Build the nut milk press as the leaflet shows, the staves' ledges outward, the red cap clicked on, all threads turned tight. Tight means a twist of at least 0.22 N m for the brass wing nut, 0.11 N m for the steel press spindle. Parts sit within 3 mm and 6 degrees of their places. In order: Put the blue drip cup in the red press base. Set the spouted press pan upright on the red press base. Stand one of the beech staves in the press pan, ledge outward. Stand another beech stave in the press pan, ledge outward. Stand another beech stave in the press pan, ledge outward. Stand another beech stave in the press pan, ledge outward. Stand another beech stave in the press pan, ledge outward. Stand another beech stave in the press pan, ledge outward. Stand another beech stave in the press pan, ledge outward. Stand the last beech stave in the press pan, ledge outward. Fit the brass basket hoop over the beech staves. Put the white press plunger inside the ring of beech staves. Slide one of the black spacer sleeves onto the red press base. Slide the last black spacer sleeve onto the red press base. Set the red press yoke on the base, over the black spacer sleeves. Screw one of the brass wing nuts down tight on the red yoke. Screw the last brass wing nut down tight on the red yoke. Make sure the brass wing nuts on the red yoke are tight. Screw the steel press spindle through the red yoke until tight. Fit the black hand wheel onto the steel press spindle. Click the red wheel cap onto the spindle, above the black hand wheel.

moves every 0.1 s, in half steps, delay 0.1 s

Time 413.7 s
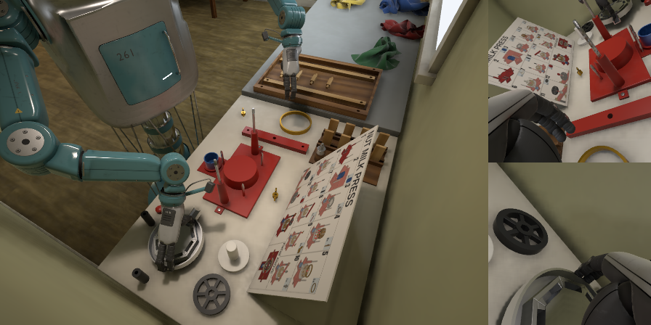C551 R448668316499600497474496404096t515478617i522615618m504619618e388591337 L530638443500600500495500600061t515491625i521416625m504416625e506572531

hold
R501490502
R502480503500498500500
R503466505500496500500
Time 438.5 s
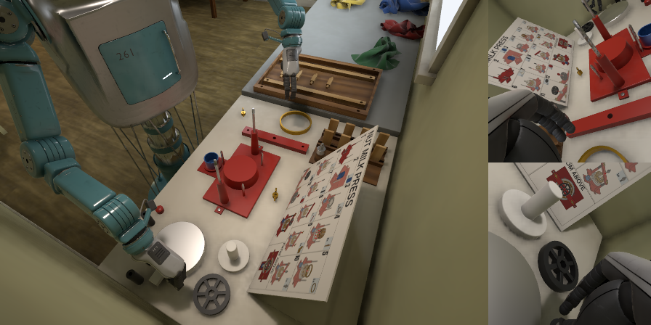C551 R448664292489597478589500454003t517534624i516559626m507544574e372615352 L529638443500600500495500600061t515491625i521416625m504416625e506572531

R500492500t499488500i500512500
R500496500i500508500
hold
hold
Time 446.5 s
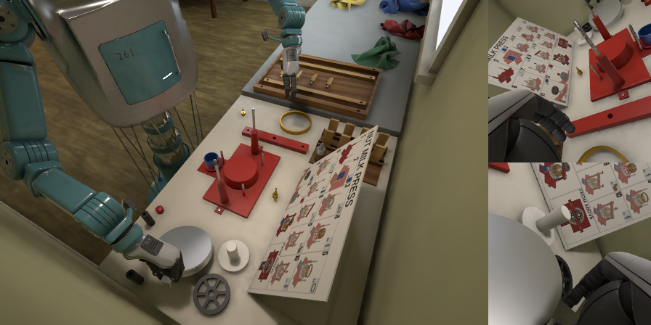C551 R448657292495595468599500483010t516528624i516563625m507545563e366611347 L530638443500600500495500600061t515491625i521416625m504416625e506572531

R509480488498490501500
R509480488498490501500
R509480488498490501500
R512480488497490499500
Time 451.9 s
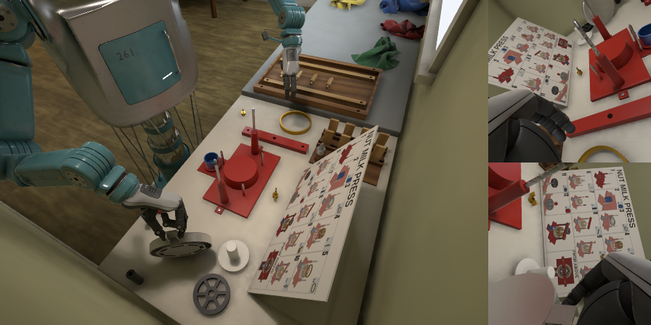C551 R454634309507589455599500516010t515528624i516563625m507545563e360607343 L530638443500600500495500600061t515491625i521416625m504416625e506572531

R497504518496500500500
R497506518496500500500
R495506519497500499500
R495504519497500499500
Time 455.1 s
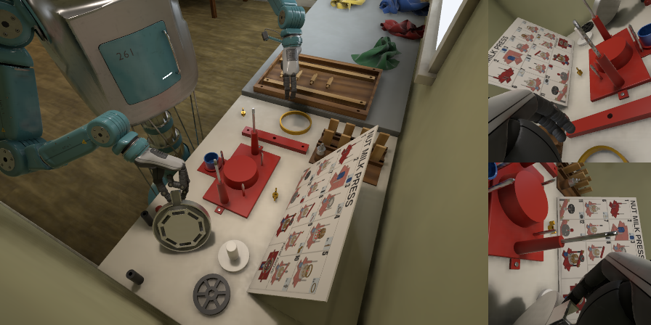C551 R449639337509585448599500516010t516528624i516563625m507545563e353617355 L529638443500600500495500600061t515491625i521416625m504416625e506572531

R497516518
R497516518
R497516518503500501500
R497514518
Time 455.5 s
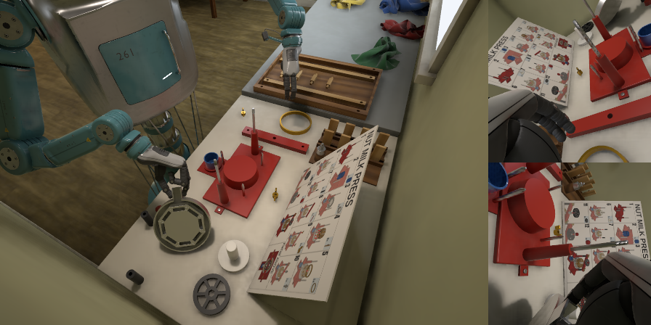C551 R449642341508585448599500516010t517528624i516562625m507545563e352618358 L530638443500600500495500600061t515491625i521416625m504416625e506572531

R497516518503500501500
R499516517503500501500
R498518515503500501500
R498518515504500500500
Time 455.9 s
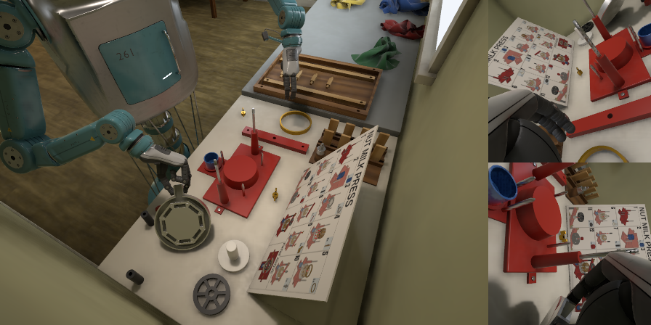C551 R448645345508586450599500516010t517528624i516563625m507545563e351620361 L529638443500600500495500600061t515491625i521416625m504416625e506572531

R498520515504500500500
R498520513504500500500
R498522513
R498522513504500502500
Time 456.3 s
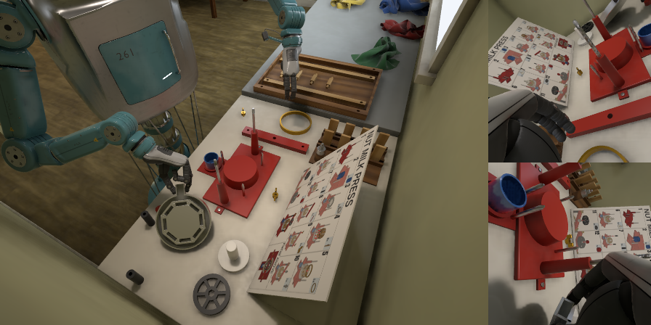C551 R447649349508587452599500516010t517528624i516563625m507545563e350621363 L529638443500600500495500600061t515491625i521416625m504416625e506572531

R497522511506500501500
R498522508506500501500
R498522508506500501500
R499522510507500500500
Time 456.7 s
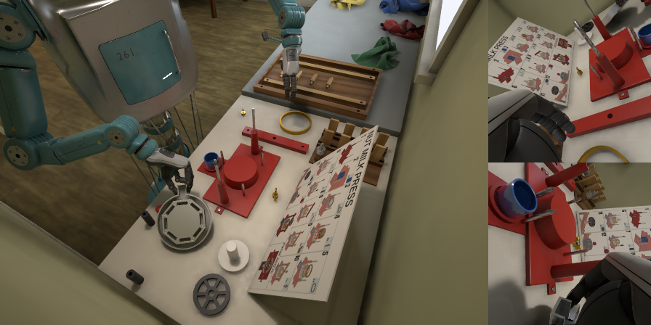C551 R447654351507589455599500516010t517528624i516562625m507545563e349622365 L530638443500600500495500600061t515491625i521416625m504416625e506572531

R500524507507500500500t500519494
R499524506506500501500
R499522503506500501500
R499522503506500501500
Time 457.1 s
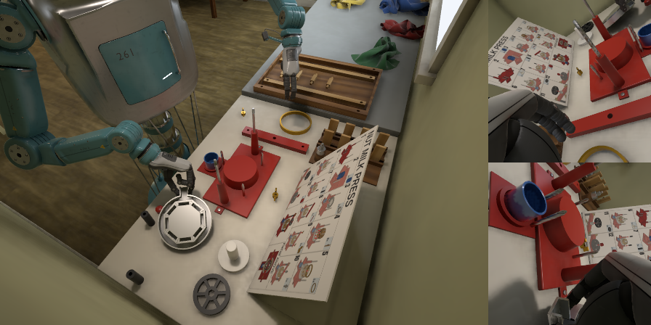C551 R447660353506591459599500516010t516528624i516563625m507545563e349622367 L530638443500600500495500600061t515491625i521416625m504416625e506572531

R499522503504500500500
R500522504504500500500
R499516503504500500500
R498510501
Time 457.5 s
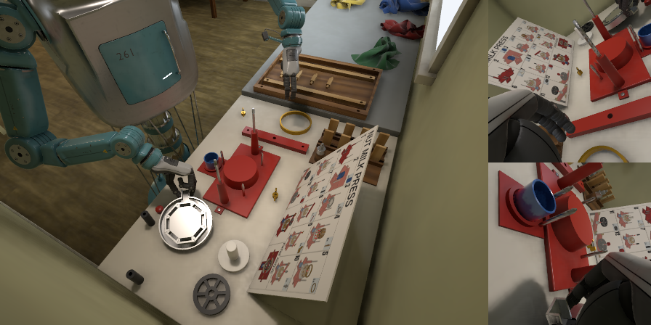C551 R447664354506592462599500516010t516528624i516563625m507545563e349623367 L529638443500600500495500600061t515491625i521416625m504416625e506572531

R500504500
R500500500501500502500
hold
hold
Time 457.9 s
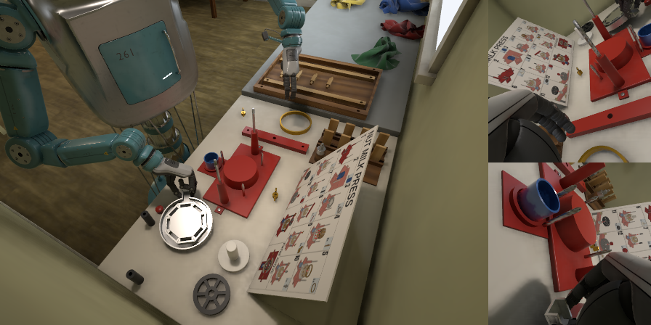C551 R447666354506593463599500516010t516528624i516563625m507545563e349623367 L529638443500600500495500600061t515491625i521416625m504416625e506572531

R500504500
R500508500
R499514503
R500518504
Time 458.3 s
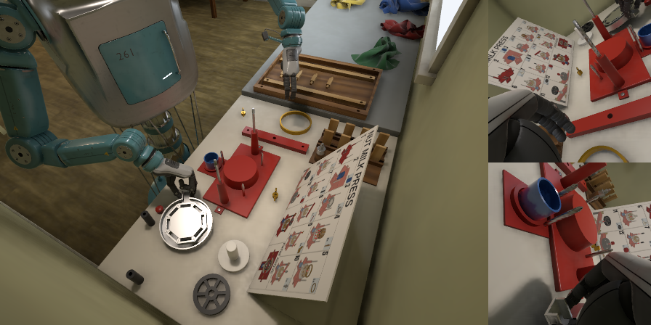C551 R447667354506593463599500516010t516528624i516563625m507545563e349623367 L529638443500600500495500600061t515491625i521416625m504416625e506572531

R500520504
R499518503
R499514503
R500510500
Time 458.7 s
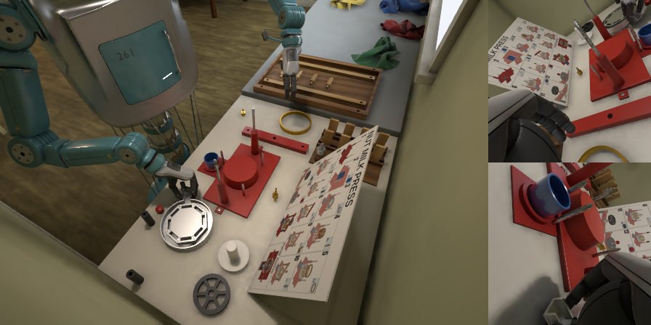C551 R446671355506593463599500516010t516528624i516563625m507545563e349623369 L530638443500600500495500600061t515491625i521416625m504416625e506572531

R500506500
R500504500t500514496i502486496
Rt500505499i501495499
R500504500500500500500t500499500i500501500
Ri500501500
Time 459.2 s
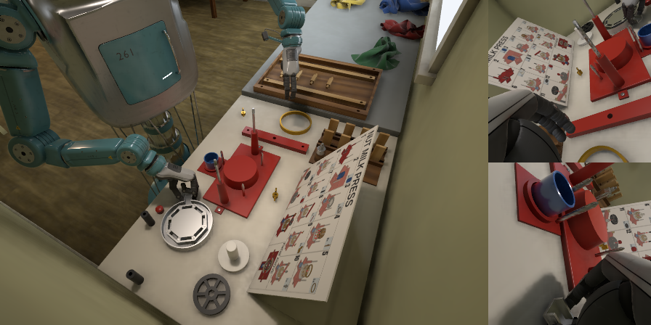C551 R447672355506593463599500516011t516528624i515563626m507545563e349624369 L529638443500600500495500600061t515491625i521416625m504416625e506572531

Rt500498500i500502500
Rt500497500i500502500
Rt500494500i500507500m500500502
Rt500489500i500511499m500499505
Rt500489500i500512499m499500506
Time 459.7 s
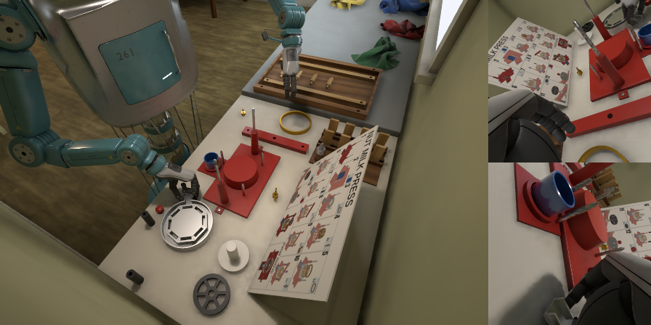C551 R447672355506593463599500516015t516525624i515566626m507545563e349624369 L529638443500600500495500600061t515491625i521416625m504416625e506572531

Rt500491500i500510499m499500506
Rt500494500i500502500m500500506
Rt501499501m500499505
Rt501506500i500497500
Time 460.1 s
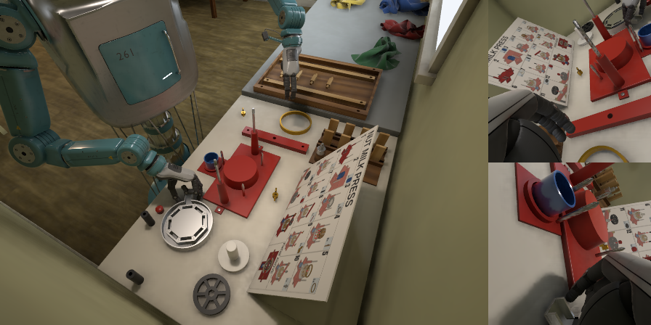C551 R447672355506593463599500516031t514516624i515578625m506544571e349624369 L530638443500600500495500600061t515491625i521416625m504416625e506572531

Rt502514498i501490499m500500499
Rt502521497i502484498m500500497
R500500500t502519496i502484497
R500496500t501509498i501490498m500500497
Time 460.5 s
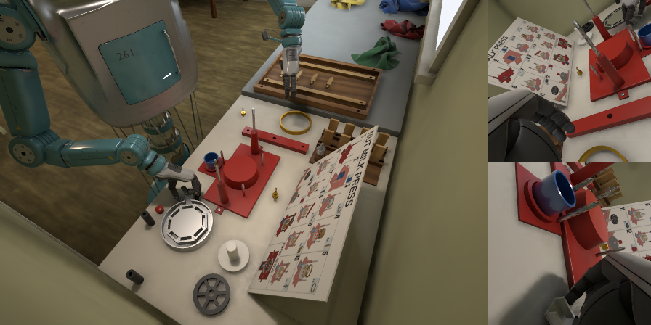C551 R447672355506593463599500516015t516527623i516569624m506544572e349624369 L529638443500600500495500600061t515491625i521416625m504416625e506572531

R500490500503500501500t500504500i500497500m500500497
R500476500507500500500t499495502i499505502m500500497
R501464497515500502500t499495501i499506501m500500497
R501458494524500504500t499498501i499502501m500500501
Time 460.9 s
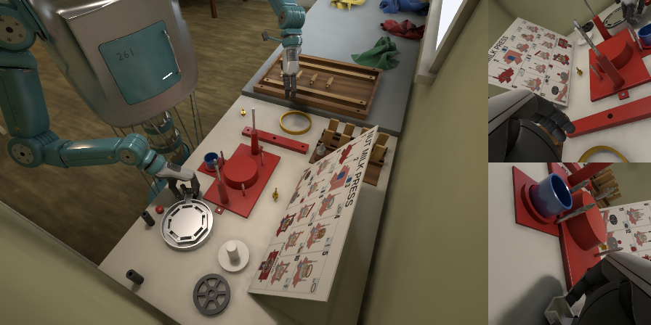C551 R446670355506594465599500516011t516529623i516567625m506544568e349623368 L530638443500600500495500600061t515491625i521416625m504416625e506572531

R501458494528500504500t500492500i499504500m500500506
R501466497524500504500
R501482497514500503500t500494500i500503500m500500505
hold
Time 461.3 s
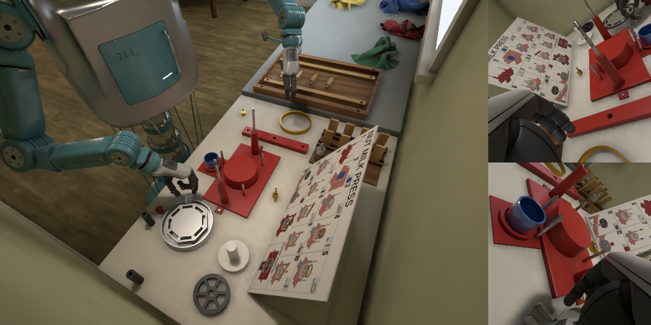C551 R446662355503598482599500516021t515522624i515573625m506543572e350620361 L529638443500600500495500600061t515491625i521416625m504416625e506572531

R500500500
hold
R500500500
Rt500498501i500503501m500500502
Rt500491502i501511502m499502515
Rt500480501i501522500m498519538
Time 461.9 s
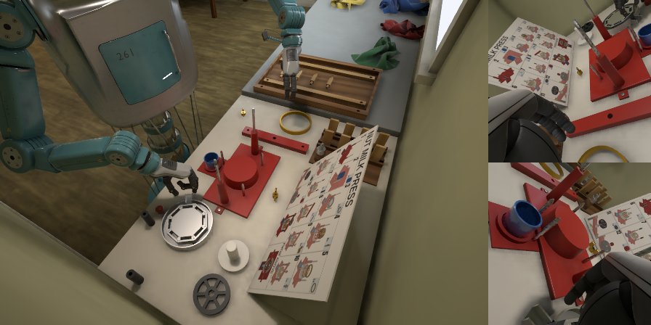C551 R447661355502599484599500516025t515519624i515575626m506543575e351620361 L530638443500600500495500600061t515491625i521416625m504416625e506572531

Rt500476499i504523499m497543546
Rt501481498i504517498m498552533
Rt500486497i504510498m500540513
Ri502506498m501521501
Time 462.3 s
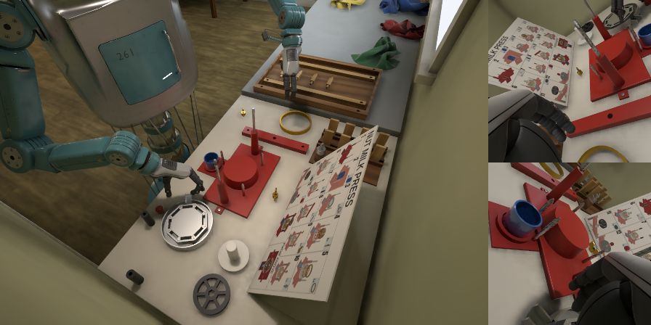C551 R447661355502599484599500516080t515495625i519600626m503580624e351620361 L529638443500600500495500600061t515491625i521416625m504416625e506572531

Rm501513500
Rm500508500
hold
hold
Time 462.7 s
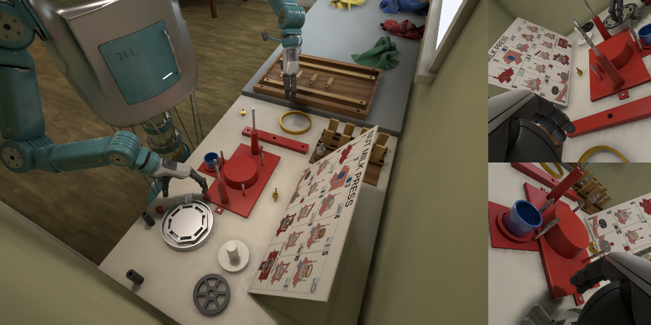C551 R446661355502599484599500516096t515488623i521606624m504605625e351620361 L529638443500600500495500600061t515491625i521416625m504416625e506572531

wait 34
R501500497 L499498498t500498500i500501500m501501500
R502496487501504502500 L494490494500502500500t500493500i500506500m501506500
R502490473503508505500 L485478488500504500500t500487500i500512500m500512500
R506484449506516510500 L473458475500508500500t500488500i500512500m500512500
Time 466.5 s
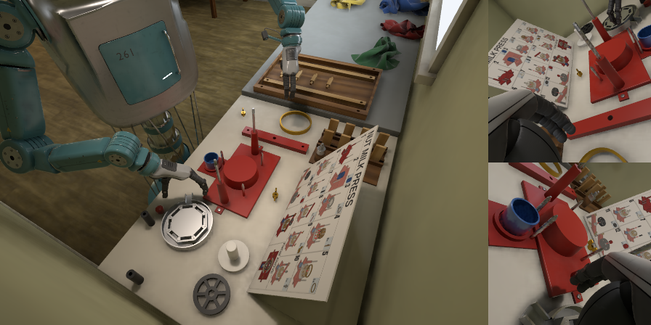C551 R447661353501599485599501514096t515488623i521606624m504606625e351619360 L529637442500600500496500600053t515487625i521419625m504419625e506571531

R511484425508524514500 L461440463500512500500t500489500i500512500m500512500
R514488404510530517500 L449430451500516500500t500490500i500512500m500512500e514518477
R512496394513534518500 L439428443500518500500t500490500i500510500m500505500e513556464
R512504397515532517500 L430440435499522498500t500496500i500506500m500506500e517580440
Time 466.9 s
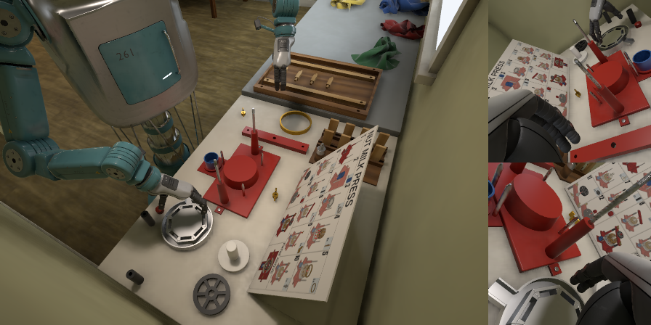C551 R448658336488599493599512496096t515488623i521606624m504606625e359617355 L519624433500600500505500600024t515474625i521435626m504435626e509570528

R511512411513528513500 L423456428501524497500t500496500i500503500
R507516435508520509500 L418474419499526498500t500498499i500502499m500502499
R504512457504514507500 L412488413499528498500t501493498i500505499m500503499
R501506478 L407496414499530498500t500498500i501500500m500501500
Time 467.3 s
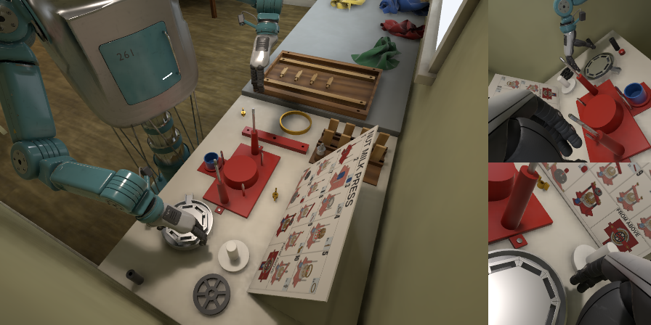C551 R450661320479598505595522480096t515488623i521606624m504606625e370613349 L503616417502600500523500597014t515469624i521440625m504438625e513588512

R501502494500502500500 L406498412499530498500i500499501
R500500500 L407500414499528498500
L409500413499528498500
L410508414497528499500
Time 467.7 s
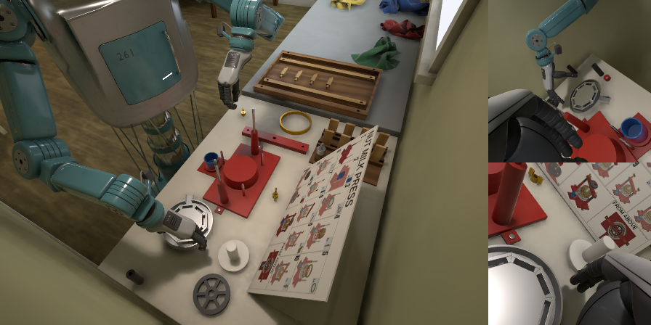C551 R450661318478597505595523478096t515488623i521606624m504606625e372612349 L483616399503600499544499590013t515467625i521439626m504439625e514599484

L413518420497526499500
L419538425497524499500
L427556430497524499500
L431574437497522499500
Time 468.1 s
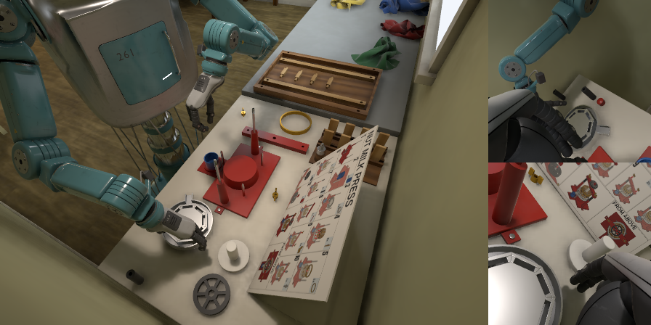C551 R450661318478597505595522478096t515488623i521606624m504606625e372612349 L465622382504600498560499580013t515467625i521439626m504439625e507603461

L435586439499520498500
L436594441500518500500
L438594442498518501500
L438594442497520499500
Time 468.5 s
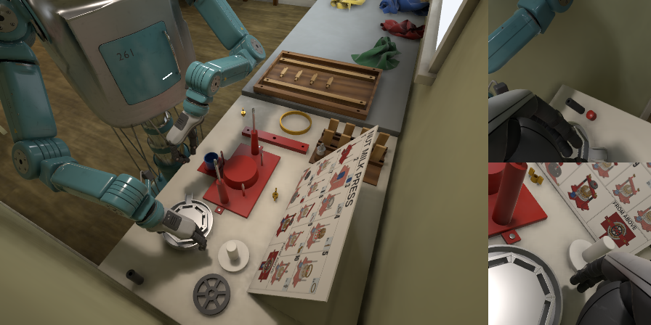C551 R450661318478597505595522478096t515488623i521606624m504606625e372612349 L451640369505600498571498570013t515467625i521440626m504439625e496608450

L439594443497520499500
L444586447498516501500
L452574457498514501500e452492457
L467554469497510499500e475482464
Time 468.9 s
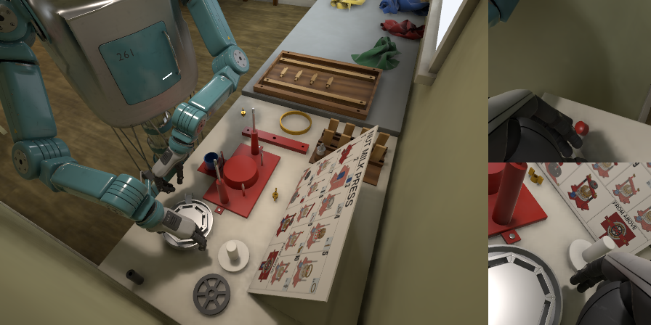C551 R450661318478597505595522478096t515488623i521606624m504606625e372612349 L438658357505600496580498559013t515467625i521440626m504439625e483610439

L480534479497506499500e489482474
L491516489e497490488
Le501496497
hold
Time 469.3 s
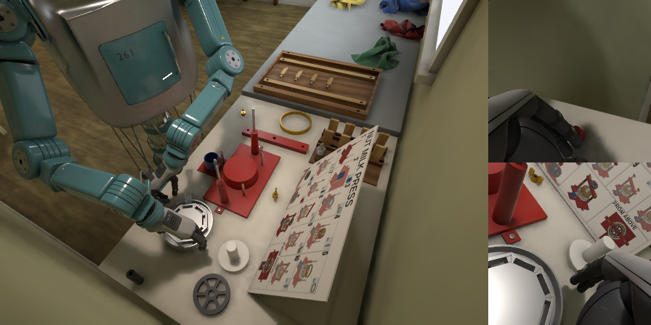C551 R450661318478597505595522478096t515488623i521606624m504606625e372612349 L434665353505600495583498556013t515467625i521440626m504439625e479607432

hold
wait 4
R500506500 L500506500t500495500i500505500m500504500
R501514502500498500500 L499514498500498500500t500494500i500506500m500505500e501496497
R501524502 L499524498i500507500m500505500e501492494
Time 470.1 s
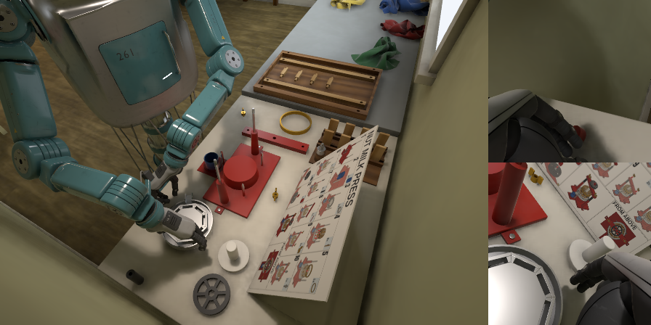C551 R450662318478597505595522478096t515488623i521606624m504606625e372612349 L434665353505600495583499556011t515466625i521440626m504440625e479607433

R498530501 L501530497t500495500i500507500m500505500e500492493
R497526502 L501526497t500495500m500505500e498494492
R494520506 L504518495t500497499i500504499m500501500e498494492
R495510508 L506510494t501491497i499507498m500503499e500492493
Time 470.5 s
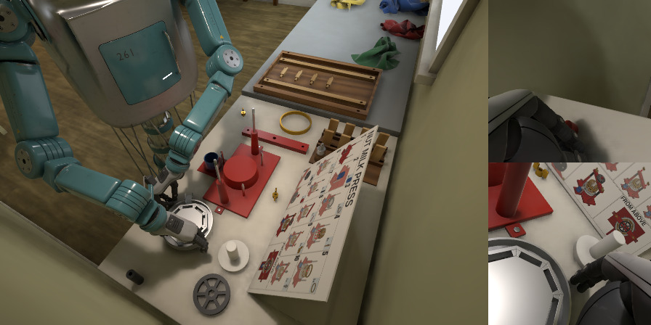C551 R450667319478597505595523479096t515488623i521606624m504606625e372613350 L434670353505600495582499557000t515460625i521448626m504447626e479605431

R494504506 L507504493t501485494i499511495m500505497e502490492
R494500506 L507500493t501492498i499506498m500503499e502488492
R493500507 L506500494t501497499i500503499m500499500e503490493
R493500507i501499501 L506500494t501498499m500499500e501492494
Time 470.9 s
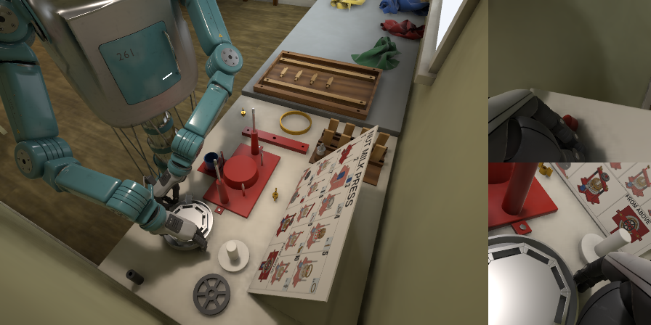C551 R449668320478597505595522479096t515488623i520607624m504606625e371614351 L435672351505600495582499557000t514457624i521449626m504449624e479603429

R494500506 L506500494i500503499
R496500505i502494503
Ri503492503 L507498496
Ri503491504
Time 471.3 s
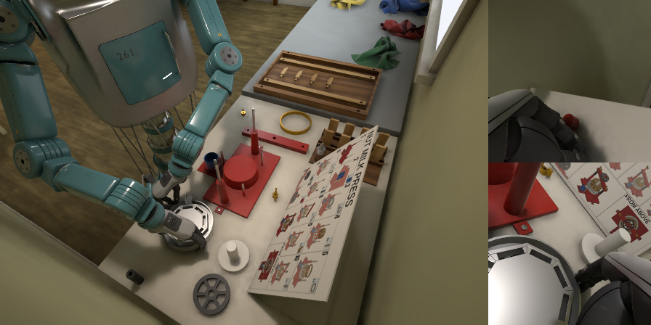C551 R448668321478598505595522478096t515488623i519611622m504606625e370614351 L435672351505600495582499557000t515458624i521449626m504448624e479602428

Ri503490504 Lm500501500
Ri504489504
Ri504488505
Ri504487505
L506500494
Ri504487504
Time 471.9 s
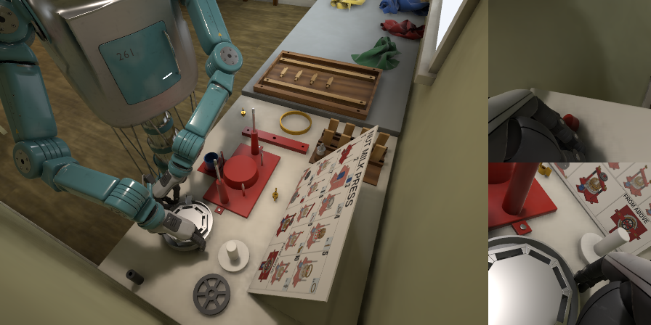C551 R448668320479598505595522477096t515488623i520608623m504606625e370614351 L435672351505600496583499556000t515458624i521449626m504449624e479602428

R496504509
R495504510i505487504 L509500495
L510500494
Ri505486504
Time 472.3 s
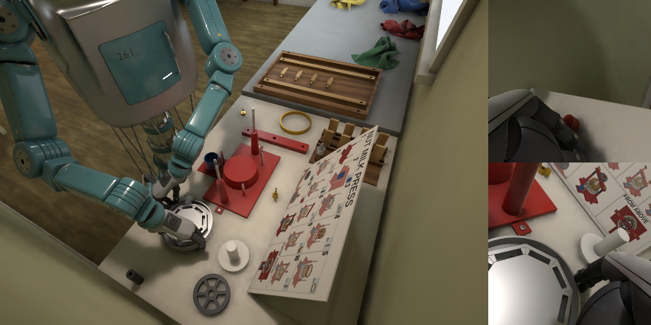C551 R448668320479598504595522477096t515488623i520608623m504606625e370614351 L435672351504600496583499556000t515458624i521449626m504449624e478602428

hold
Ri504485505
Ri504485505
Ri504484505
Ri504483505
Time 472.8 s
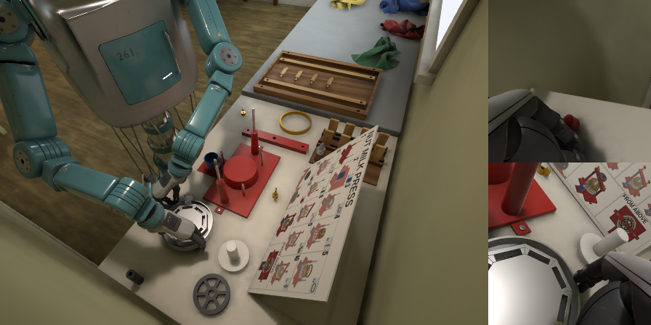C551 R448668320479598504595521476096t515488623i521608623m504606625e370614351 L435672351504600496583499556000t515458624i521449626m505449624e478602428

R493504511
R493502511i504484504 L512496493
R493498511 L512492493
R495494510 L512484493497498499500
R495490510i504484504 L512480493
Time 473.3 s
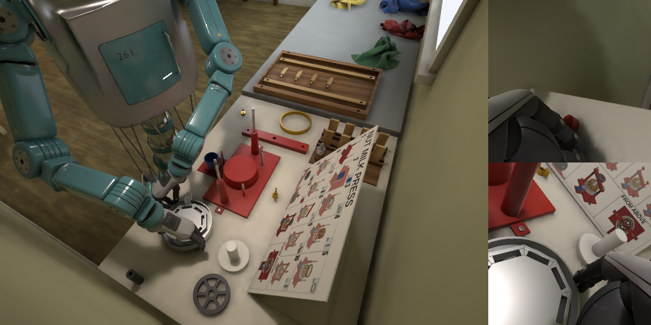C551 R448667320479598504595521476096t515488623i521606624m504606625e369614351 L435671351504600496583499556000t515458624i521449626m505447625e479602428

R494490509 L511480491
R494494509 L509484492
hold
hold
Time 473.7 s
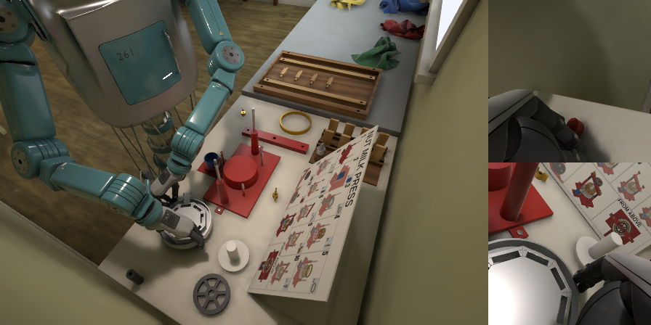C551 R448664320479598504595521477096t515488623i521606624m504606625e369614350 L435669351504600496583499556000t515458624i521449626m505446626e480602428

Ri504484504 L511496491
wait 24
R493500511502494503500 L509492495
R492496514 L507486496
R491490520501492502500 L504480500499494498500
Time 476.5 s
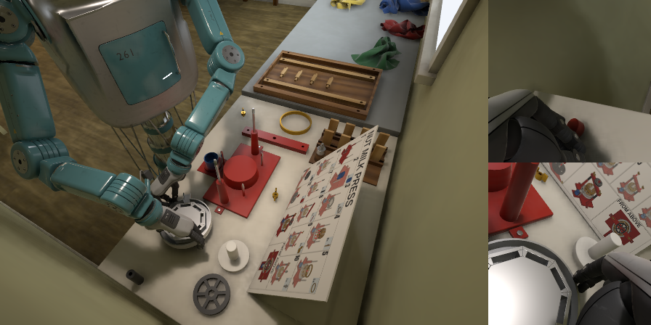C551 R448664321479598504595521477096t515488623i521606624m504606625e369614350 L435668351504600496583499556000t515458624i521449626m505446626e480601428

R491484524503490501500 L502474503499492498500t500498499
R489476528504486502500 L500466507496490498500
R489470532502484503500 L496460509496486498500
R488468538502480503500 L490458511496482498500t501497499
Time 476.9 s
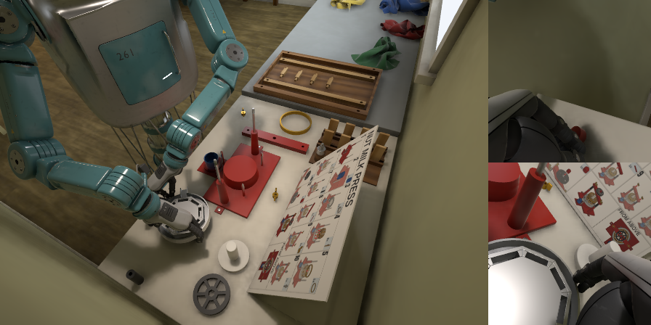C551 R447659323479598503596521481096t515488623i521606624m504606625e367613350 L433664354504600496580499559000t514459624i521449626m505446626e484601430

R487468541502476503500 L487458513497478499500
R487470541502470503500 L484462512499474498500
R488474542502466503500 L482466509498470497500
R487480543504464502500i503484504 L478470506498466497500
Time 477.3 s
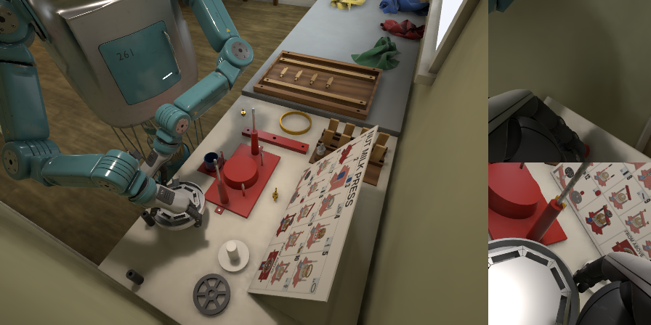C551 R446652330479598500598521494096t515488623i521606624m504606625e366612348 L428656358504600497571499570000t514459624i521449626m505446626e487602433

R485484544502462503500 L477474505499464498500
R484486547502460503500 L478476506499462498500
R486486551502458503500 L482478509498462497500
R494488555502460503500 L492480514498462497500e484514505
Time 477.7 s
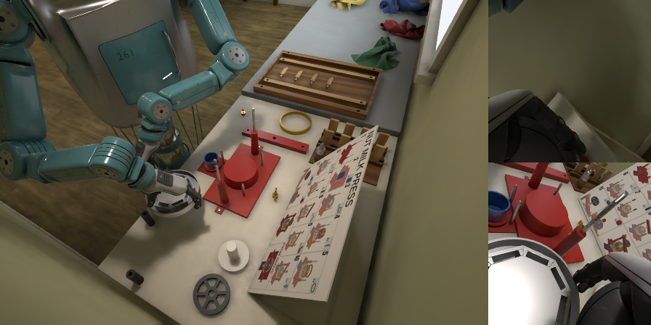C551 R445647338479598495596521517096t515488623i521606624m504606625e365611347 L421652361505600499553498585000t514459624i521449626m505446626e483605433

R503490562502460503500 L503484520498462497500e492512510
R511490568502462503500 L516484526498462497500e502508511
R518492571500462504500 L526486531498464497500e509510515
R526496573500464504500 L536490536498466497500e515512524
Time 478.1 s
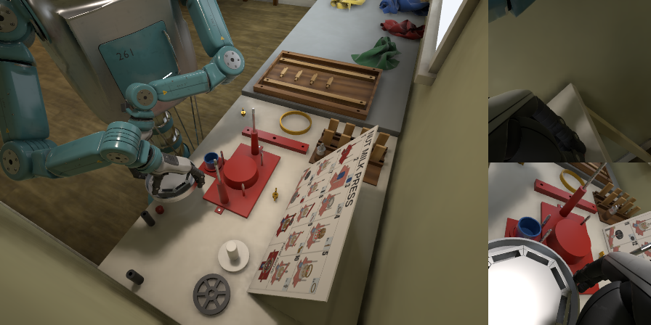C551 R447644349481598490589521541096t515488623i521606624m504606625e368611347 L418648366505600500530499595000t514459624i521449626m505446626e480608435

R532498572500468504500 L545492538500470496500
R536498567502472503500 L552494539501474497500
R537498560501476502500 L557496535501476497500
R539500551499480503500 L562496532500482496500
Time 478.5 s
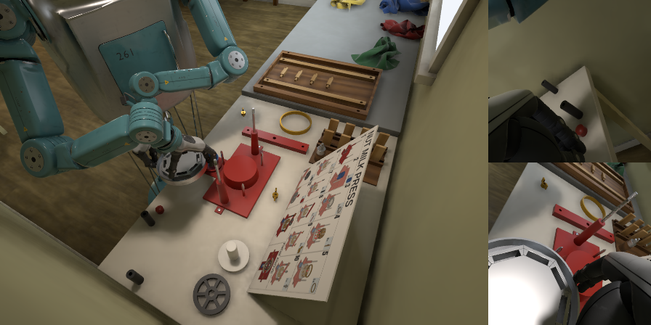C551 R456643364483598487579522558096t515488623i521606624m504606625e379611350 L424647374505600500511499599000t514459624i521449626m505446626e483611441

R541502543499484503500 L563496530500486496500
R543504532500488504500e551486511 L567498525500488496500t501496499
R544504522e549476500 L569498516501492497500i499504498
R545504512e548474501 L571498508501494497500
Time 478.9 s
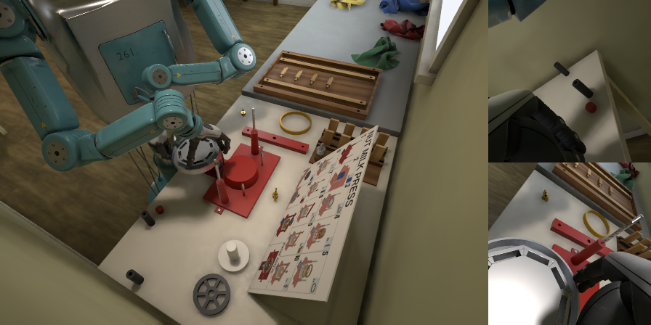C551 R466642373484598485573522565096t515488623i521606624m504606625e391610354 L434646381505600501502499600000t514458624i521449626m505446626e489612448

R547504504499494503500 L571496501i500503499
R546506495500492504500 L570496495501496497500t501497499
R547506488 L571496489502496499500i500503499
R547506481502496503500 L571498482502496499500
